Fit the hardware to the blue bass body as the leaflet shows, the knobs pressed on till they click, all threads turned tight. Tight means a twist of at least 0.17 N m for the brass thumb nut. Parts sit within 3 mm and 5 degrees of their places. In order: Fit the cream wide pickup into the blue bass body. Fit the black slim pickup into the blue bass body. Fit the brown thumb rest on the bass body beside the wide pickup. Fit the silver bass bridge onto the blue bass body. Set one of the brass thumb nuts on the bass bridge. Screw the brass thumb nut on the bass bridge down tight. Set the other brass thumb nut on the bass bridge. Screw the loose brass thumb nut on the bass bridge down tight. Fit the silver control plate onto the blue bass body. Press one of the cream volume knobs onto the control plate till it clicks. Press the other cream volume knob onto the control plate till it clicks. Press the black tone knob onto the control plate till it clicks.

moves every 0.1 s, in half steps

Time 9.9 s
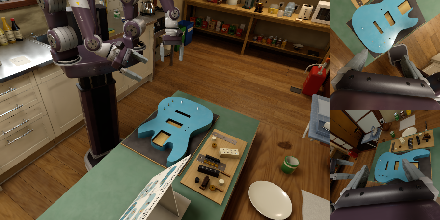C538 R482612462587549503482537409094e405523480 L516625520506595469402500478094e471516547

R498498500 L498498500
B502497496
B506489486
B512477473
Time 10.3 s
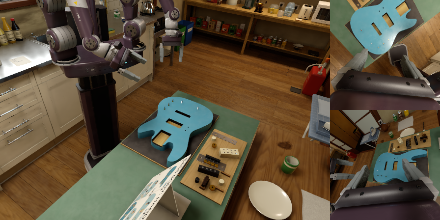C538 R479612459587549500479537409094e403523478 L515625515505595469402499481094e470516544

B518466461
R491502485 B522457450
B525450441
B527445435
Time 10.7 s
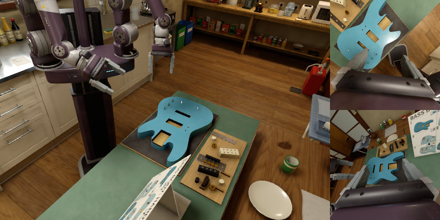C538 R455612429586549486465537414094e385523463 L499625479500595469400499497094e461516519

B528442433
B527443434
B526446437
B524451443
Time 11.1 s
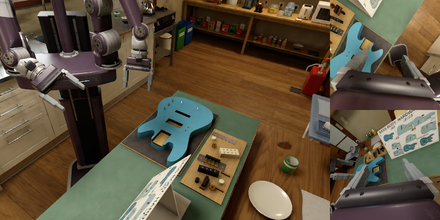C538 R420612400582549470449537422094e359523448 L474625441494595469401500516094e444516487

B521459452
B516469463
B511480475
B506491489
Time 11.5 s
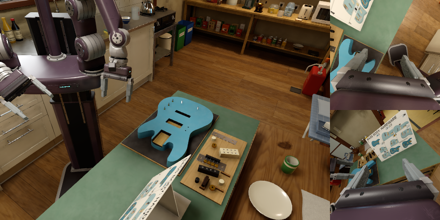C538 R400612388579549462442538428094e342523441 L457625423492595470403500526094e431516470

B509497498
B521498501
B531497501
B532497501
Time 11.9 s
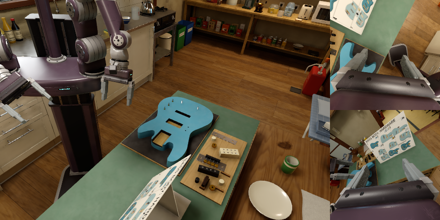C538 R402612381579549462442537427094e341523433 L459625416491595469403499526094e431516461

B523498500
hold
hold
hold
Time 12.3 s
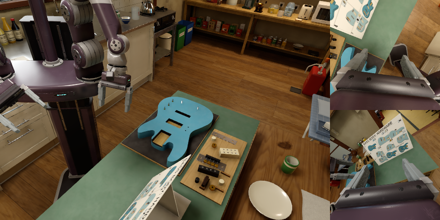C538 R402612376579549462442537427094e341523427 L459625411492595470403500526094e431516456

L501498510
hold
hold
hold
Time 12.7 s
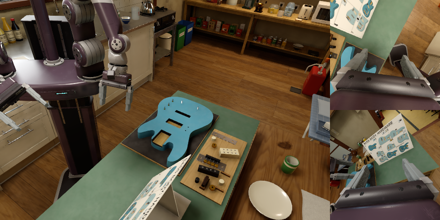C538 R402612375579549462442537428094e342523427 L459625410491595470403499526094e432516455

hold
hold
hold
R498504502e500506500 L498504502e500506500
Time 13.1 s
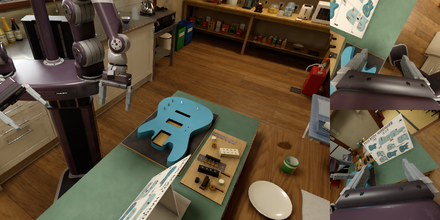C538 R402612376579549462442537428094e342523427 L459625411491595470403499526094e431516455

R498518498e500518500 L498518498e500518500
R500532498e500532500 L500532498e500532500
R500542500e502542498 L500542500e502542498
R498550502e503548492 L500550502e507546495
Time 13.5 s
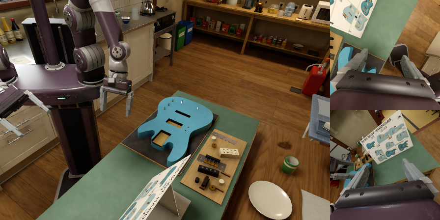C538 R402620375579549462442537427094e342530426 L459633411491595470403499526094e432522455

R498552502e503550492 L498552502e507546495
R500546500e500546498 L498546500e502546498
R500544500e500546500 L498542500e500544500
R498542502e500544502 L498540502e498544502
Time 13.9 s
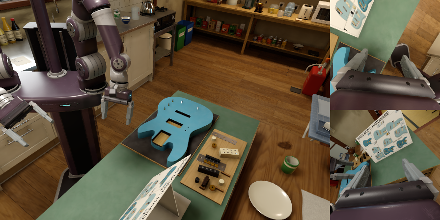C538 R402631375579549462442537428094e342540425 L459644411491595470403499526094e433532454

R498542502e500544500 L498544502e500546500
R498540502e498542502 L500542500e498544502
R498542500e500544502 L500542500e500544500
R498544500e500544500 L500542502e500544500
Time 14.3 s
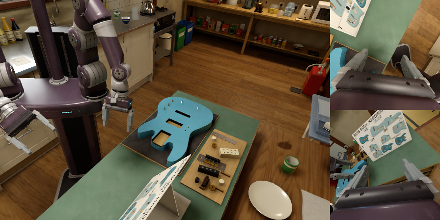C538 R402641376579549462442537428094e342549426 L459653411491595470403499526094e433541454

R500542500e500544500 L498542502e500544500
R500536502e498540504 L498538500e496542504
R498528502e495536512 L498528500e489540509
R498516502e495522510 L498514502e491524507
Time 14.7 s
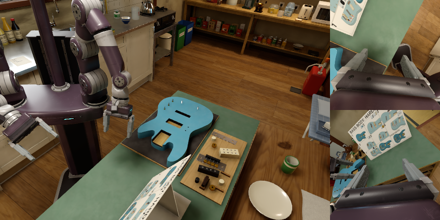C538 R402648376579549462442537428094e342558427 L459661410491595470403499526094e432551455

hold
hold
L500502500
hold
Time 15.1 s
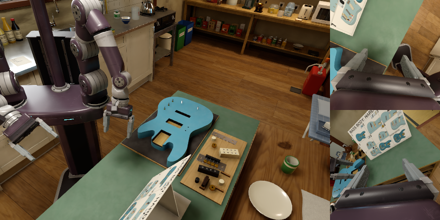C538 R402648376579549462442537428094e342559427 L459661411491595470403499526094e432551455

hold
L502498502504506498460
L508498505508514497500
L524500506512522495500
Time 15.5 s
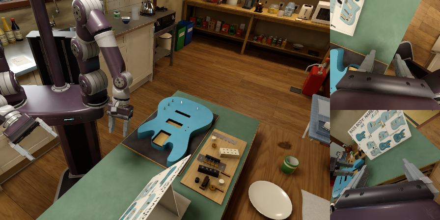C538 R402648376579549462442537428094e342559427 L460661411491596475405500533054e432551455

L545500508517528493500
L567500510519530492500
L587500512519532490500
L601500515519532488500
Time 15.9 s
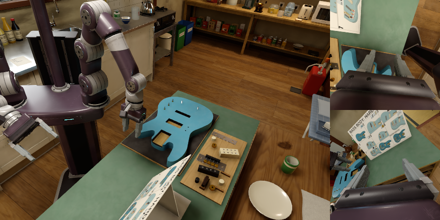C538 R402648376579549462442537428094e342559427 L476661414493599490415499553054e441553449

L609498514517530485500
L613498514515528485500
L615500514513526485500
L615500514513526485500
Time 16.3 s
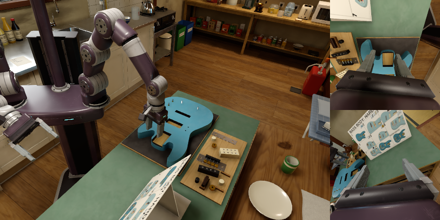C538 R402648376579549462442537428094e342559427 L498661416500600500426500568054e454557443

L613500514513526485500
L615498512511526485500
L615498512509524485500
L615500512510524483500
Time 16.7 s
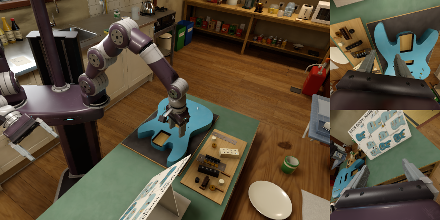C538 R402648376579549462442537428094e342559427 L526661420511599509442499581054e466565440

L616500510510524483500
L614500510508526483500
L616502510506526482500
L615504512506526480500
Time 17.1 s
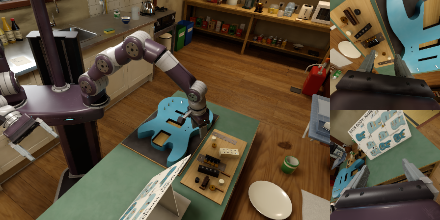C538 R402648376579549462442537428094e341559427 L551662422523597511458499591054e478574439

L616504510506528478500
L616506508506530478500
L616508508506530476500
L608512508504530476500
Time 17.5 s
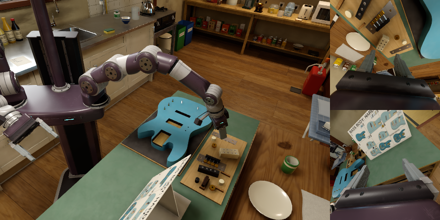C538 R402648376579549462442537428094e341559427 L576664424539592509478499598054e489587439

L596514506502532476500
L576518505500532476500
L558520503500528476500
L534518501500524480500
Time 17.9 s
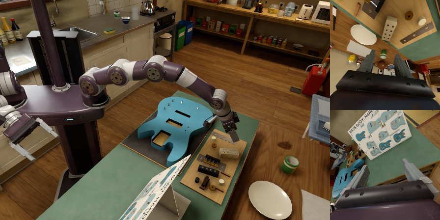C538 R402648376579549462442537428094e341559427 L591669425553585501500499600054e496598441

L516518499497518486500
L504522500497510492500
L500524500
L498516500
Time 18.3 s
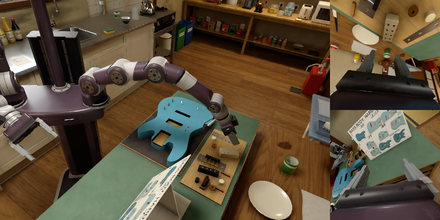C538 R402648376579549462442537428094e341559427 L592674425557582496506500600054e497600443

hold
L496498502
hold
L498500502
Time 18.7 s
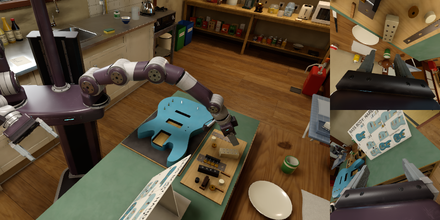C538 R402648376579549462442537428094e341559427 L592674425557582496506500600054e497600443

L500518502
L502542504
L501562506500498498500
L503572506
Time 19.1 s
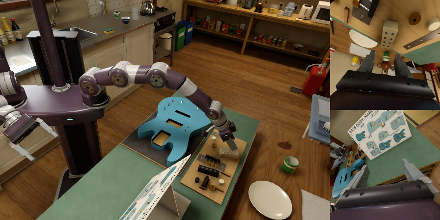C538 R402648376579549462442537428094e341559427 L593685425557582497506500600054e499606442

L502562504
L500548504
L498534504
L498524502
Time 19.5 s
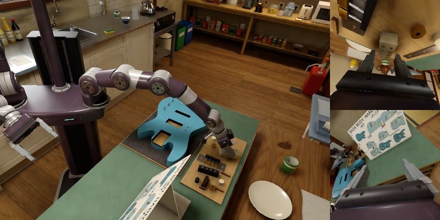C538 R402648376579549462442537428094e341559427 L594695426558582497505500600054e501614442

L498514502
hold
hold
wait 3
L496494500
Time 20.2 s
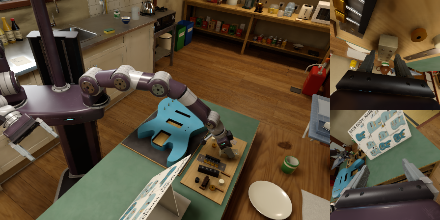C538 R402648376579549462442537428094e341559427 L594697426558582497505500600054e501616442

hold
hold
hold
L498496502502500500460
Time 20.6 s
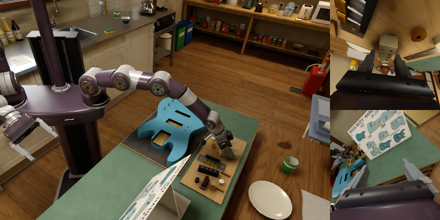C538 R402648376579549462442537428094e341559427 L593696426558582497505500600054e501615442

L498496502502500500460
L496496502500500500460
L496498502498500498490
L498498502500500498490
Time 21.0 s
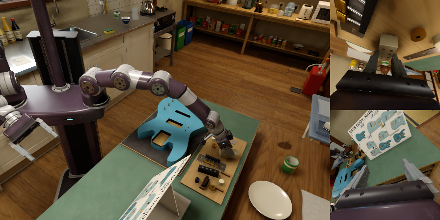C538 R402648376579549462442537428094e341559427 L593696426558581497505500600037e501615442

L498498502500500500490
hold
hold
hold
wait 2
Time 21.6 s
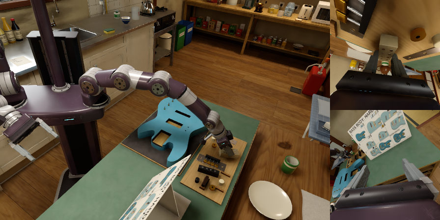C538 R402648376579549462442537428094e341559427 L593696426558582497506500600037e501615442

L498476500
L498454502
L493434505500504500500
L487426511500510500500
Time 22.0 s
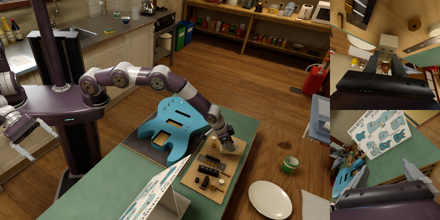C538 R402648375579549462442537428094e341559427 L593687426558582496508500600037e499609443

L469422527500516500500
L450424546500518500500
L435432556500518500500
L424444562500518502500
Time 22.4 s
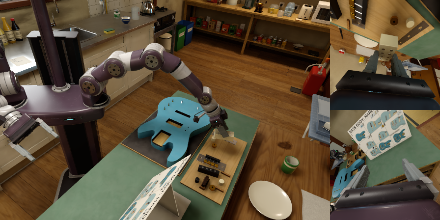C538 R402648376579549462442537428094e341559427 L584674434558581489519499598037e492589450

L416458563500516502500
L412468561500514502500
L408478560502514502500
L404486560502514502500e438460539
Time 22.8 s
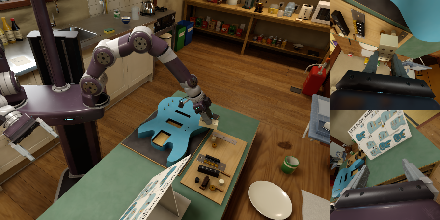C538 R402648376579549462442537428094e341559427 L563666448555581482532499595037e479576459

L403496558500514502500
L401504553500514502500
R498498500 L401510551500514502500
L401516549500514502500
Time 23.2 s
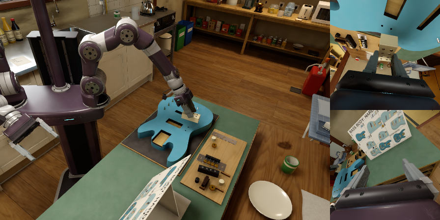C538 R402648376579549462442537428094e341559427 L543667460553581476541500591037e464572466

L406524544500514502500
L412534536500516502500
L435540526502514502500e486514519
L461544515502512502500e509514517
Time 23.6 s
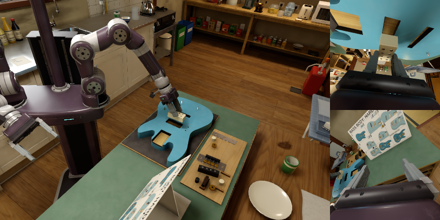C538 R402648376579549462442537428094e342559427 L527675466550582471551500586037e456574470

L479540506
L494532503500502500500
L496516500
L496502500
